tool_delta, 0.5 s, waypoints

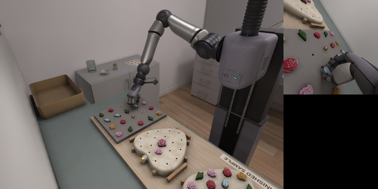R -59 515 766, 0 100 0, -64 0 -77, 12, tips 13 27 103, 20 53 105, 6 50 104, -9 34 53. Base. Camera 569, -2 51 86, 100 5 0

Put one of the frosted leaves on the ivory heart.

R538516460500500539488t501507498i499493498m500498500r500500497 B500500500
